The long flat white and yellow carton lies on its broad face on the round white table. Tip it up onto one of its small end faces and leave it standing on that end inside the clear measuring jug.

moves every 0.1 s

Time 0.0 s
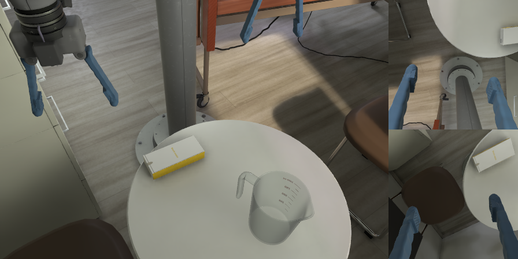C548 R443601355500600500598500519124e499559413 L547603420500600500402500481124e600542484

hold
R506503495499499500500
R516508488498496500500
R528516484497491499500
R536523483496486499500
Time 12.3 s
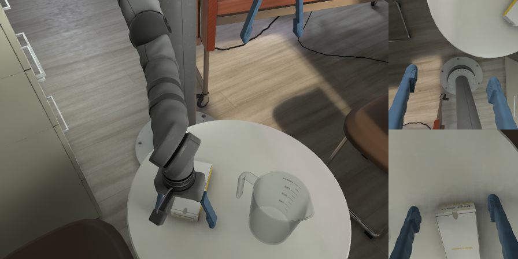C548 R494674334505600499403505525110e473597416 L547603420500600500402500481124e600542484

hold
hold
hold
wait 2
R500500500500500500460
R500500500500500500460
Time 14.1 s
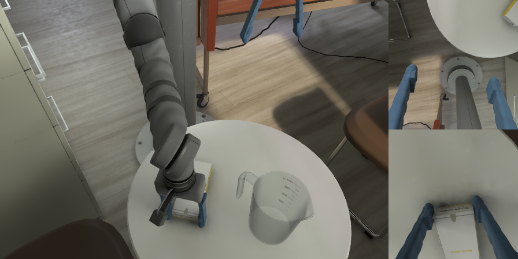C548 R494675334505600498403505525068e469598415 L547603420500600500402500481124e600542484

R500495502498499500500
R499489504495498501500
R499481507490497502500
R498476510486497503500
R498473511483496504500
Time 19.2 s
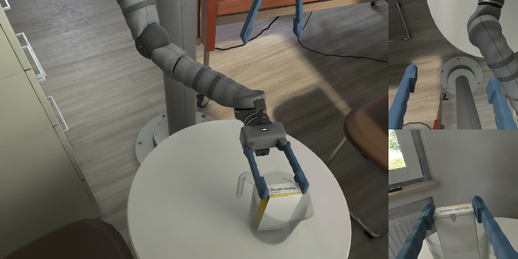C548 R545636329515500401401501485068e469619442 L547603420500600500402500481124e600542484

hold
R500500500500500500518
hold
hold
hold
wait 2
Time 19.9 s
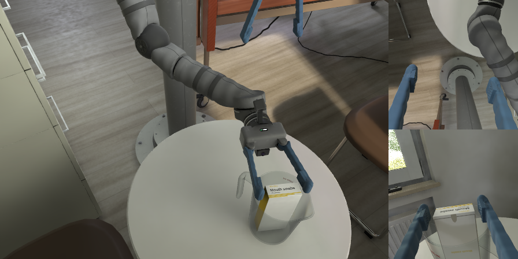C548 R545636329515500401401501485086e469619442 L547603420500600500402500481124e600542484

R500499500500500500506
R499495503
R499490508500500500512
R497483518
R496478528500500500512e487514522
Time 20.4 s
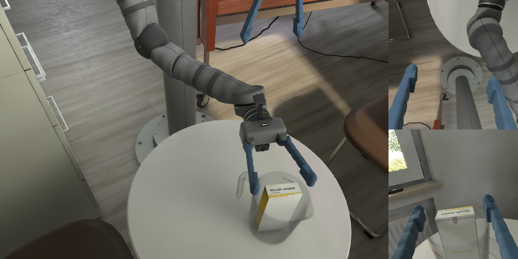C548 R545633331515500401401501485104e468621445 L547603420500600500402500481124e600542484

R494476536
R494478540500500500508
R494483538
R495488531499501500500
R497493519
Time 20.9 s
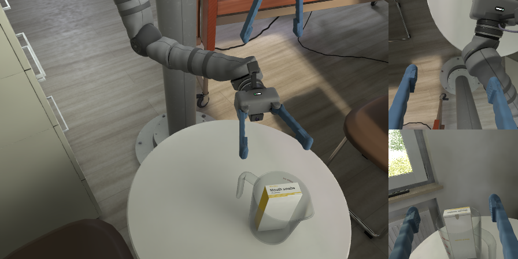C548 R542624348516501401401501484123e462628458 L547603420500600500402500481124e600542484

hold
R500499502
hold
hold
hold
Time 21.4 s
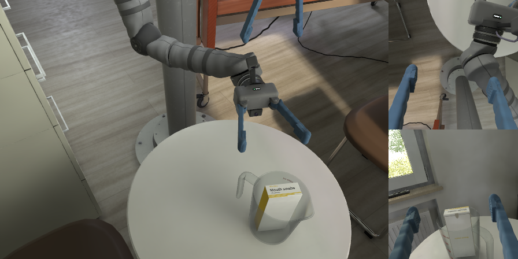C548 R542623350515500401401501485123e462628459 L547603420500600500402500481124e600542484

hold
hold
hold
hold
hold
